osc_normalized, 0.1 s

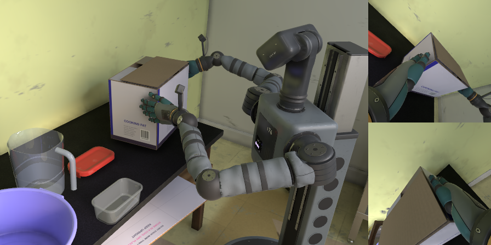R 291 -580 231, 86 46 -20, 37 -85 -38, 29, tips 56 103 75, 27 143 97, 4 153 103, -18 144 98, -40 122 86. L 321 -345 222, -47 -88 -11, -87 44 21, 31, tips 55 -104 74, 29 -144 96, 5 -155 100, -18 -145 97, -40 -123 85. Camera 619 902 812, -24 -85 -46, -97 24 6

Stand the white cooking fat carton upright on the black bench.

[0.048, -0.021, -0.013, 0.004, 0.003, -0.046, 0.42, 0.000, 0.000, 0.000, 0.000, 0.000, 0.000, 0.000, 0.000, 0.000, 0.000, 0.000, 0.000, 0.000, 0.000, 0.000, 0.079, -0.055, -0.011, -0.001, -0.001, 0.029, 0.68, 0.000, 0.000, 0.000, 0.000, 0.000, 0.000, -0.002, 0.004, 0.006, 0.000, 0.000, 0.000, 0.000, 0.000, 0.000]
